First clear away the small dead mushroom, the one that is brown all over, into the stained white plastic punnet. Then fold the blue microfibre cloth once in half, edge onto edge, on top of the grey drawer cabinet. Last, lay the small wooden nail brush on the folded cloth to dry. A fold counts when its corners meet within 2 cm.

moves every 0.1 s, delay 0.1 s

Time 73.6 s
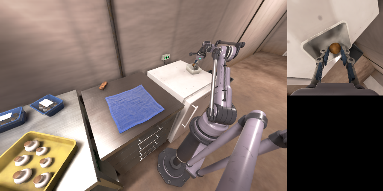C543 R634618492510592538522460589035

R502521506
R501512503
R500504501
hold
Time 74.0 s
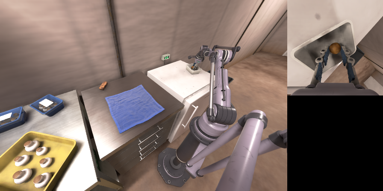C543 R635626494510592538522460589035

hold
R500500500
R500502500
R500504500
R500505500
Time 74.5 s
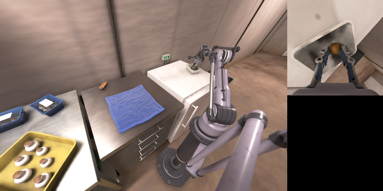C543 R635627494510592538522460589035

R500506500
R500506500
R500506500
R500505500
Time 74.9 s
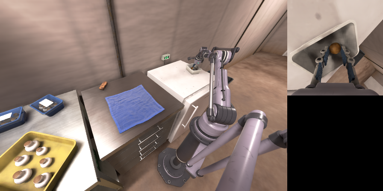C543 R635629494510592538522460589035

R500500500
hold
hold
hold
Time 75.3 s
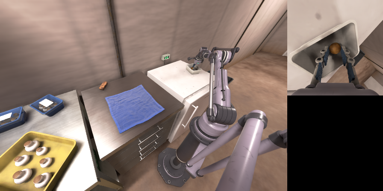C543 R635629494510592538522461589035

hold
hold
R500500500500500500510
hold
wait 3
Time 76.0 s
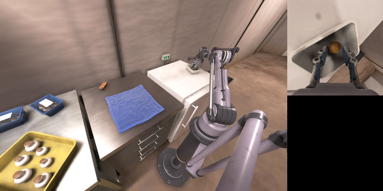C543 R635629494510592538522461589046

hold
R499489497
R498476494
R498467491
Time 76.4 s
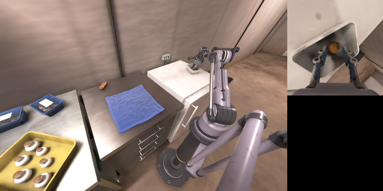C543 R634627494510592538522460589046

R497464490501500499500
R496463490
R492464489500500500500
R482471485499505501500
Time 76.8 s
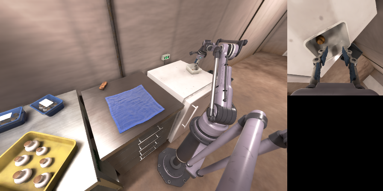C543 R633612490511591539522460589046

R469480480499510502500
R459490478498513503500
R455496477498514504500
R453499476498515504500
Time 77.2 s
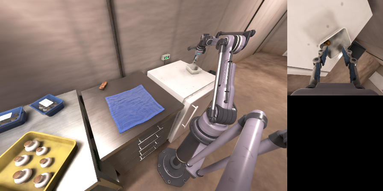C543 R621603482513592536534462586046

R452499476497515504500
R451499476497515505500
R452499476498516505500
R453500476498517504500
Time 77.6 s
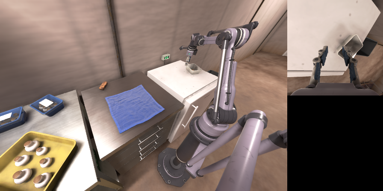C543 R600602471515594530555467577046

R452500476497517504500
R452502477497516505500
R452503477497516505500
R452503476497516505500
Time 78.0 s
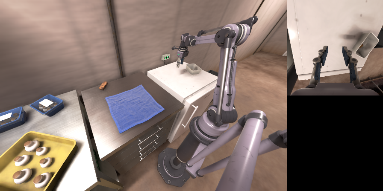C543 R579602461515596523574474562046

R452504476498515504500
R452505477498515504500
R452506477497515505500
R453507477497515505500
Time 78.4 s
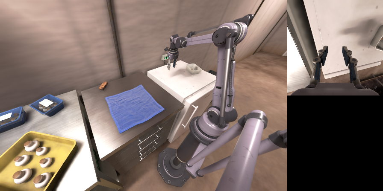C543 R557604450514598516588480543046

R453508477498515504500
R453508477498514504500
R452509476498514504500
R452509477498514504500
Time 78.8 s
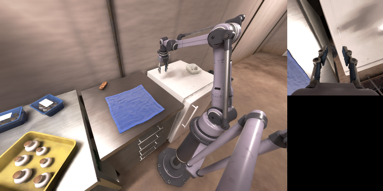C543 R537607440511599510596487523046

R453510477498514504500
R453510477497514504500
R453510477497515505500
R453510477498515505500
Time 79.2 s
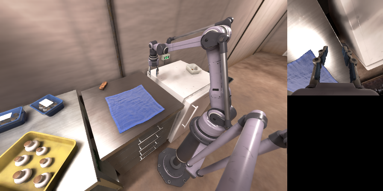C543 R516611429507600505600493502046

R455510479498514504500
R461509481498512503500
R470507485498510503500
R483504492499506502500
